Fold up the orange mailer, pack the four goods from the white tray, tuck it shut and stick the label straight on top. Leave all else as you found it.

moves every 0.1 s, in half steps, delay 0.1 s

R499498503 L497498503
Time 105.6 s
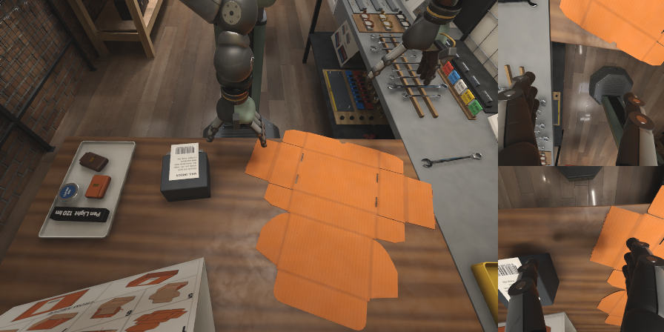C559 R494627351500600501600500505126t500425645i523574647m500574647r477574647e435526388 L603600384499600500400499496126t500576645i523426647m500426647r477426647e621503454

R497492503 L497492503
R496480502e504484498 L498478501e498482495
R496464502e504468498 L498462501e498464495
R499452503e504458500 L497452503e498454495
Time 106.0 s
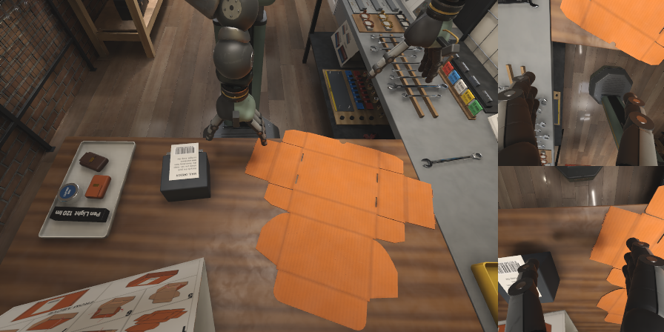C559 R494624350500600501600500505126t500425645i523574647m500574647r477574647e435524389 L603597384499600500400499496126t500576645i523426647m500426647r477426647e621502454

R497452503e504458500 L497452503e498456495
R497458503e504462498 L497458503e499458492
R499474503e505474498 L499474503e500470491
R498490501 L498488501
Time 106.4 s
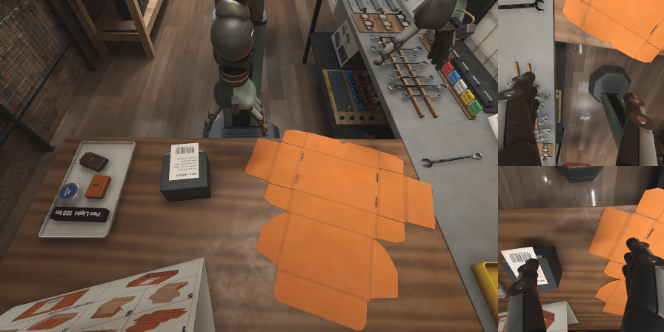C559 R493614351500600501600500505126t500425645i523574647m500574647r477574647e435514389 L603588384499600500400499496126t500576645i523426647m500426647r477426647e621492454

hold
hold
L497496503
hold
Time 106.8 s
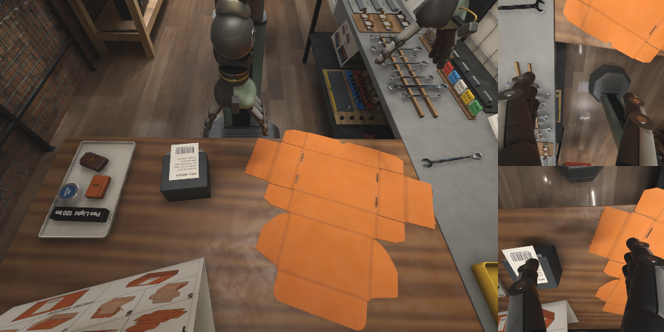C559 R494614350500600501600500505126t500425645i523574647m500574647r477574647e435513388 L603587384499600500400499496126t500576645i523426647m500426647r477426647e621490454

B501502500
B505508500
B511517500
B517527501
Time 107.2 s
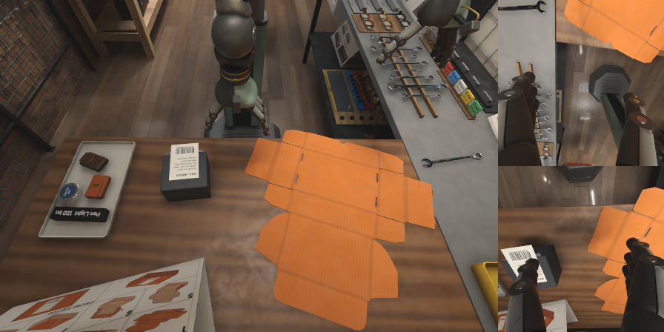C559 R495614350500600501600500505126t500425645i523574647m500574647r477574647e437513388 L605587383500600500400500496126t500576645i523426647m500426647r477426647e623490453

B523536501
B528544501
B531550501
B533553501
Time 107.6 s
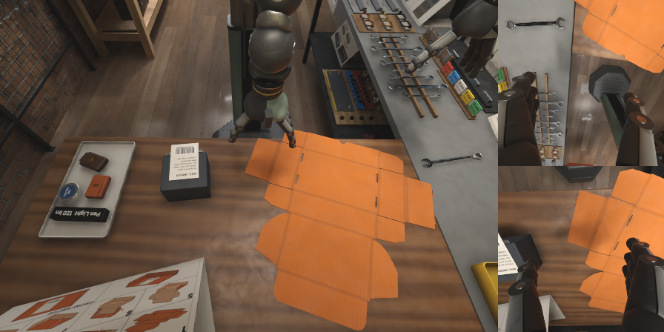C559 R513614339500600501600500505126t500425645i523574647m500574647r477574647e452513379 L623587373499600500400499496126t500576645i523426647m500426647r477426647e638490444

B534554501
B534554501
B532551501
B529547501
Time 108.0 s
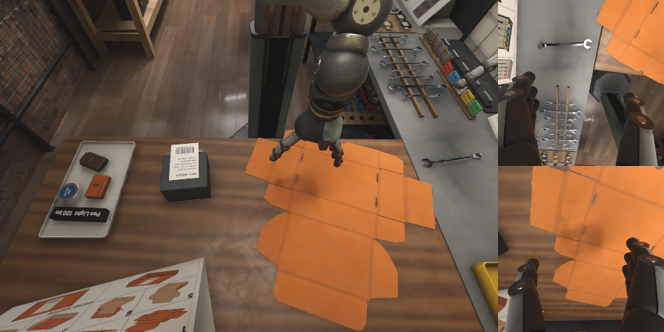C559 R538614326500600501600500505126t500425645i523574647m500574647r477574647e477513365 L648588360499600500400499496126t500576645i523426647m500426647r477426647e662490432

B526541501
B521533501
B515524501
B508513500
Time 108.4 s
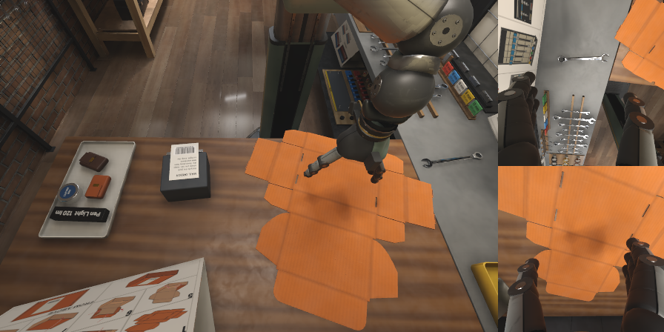C559 R556614316500600501600500506126t500425645i523574647m500574647r477574647e495513354 L666588350499600500400499495126t500576645i523426647m500426647r477426647e681490422

hold
hold
hold
hold
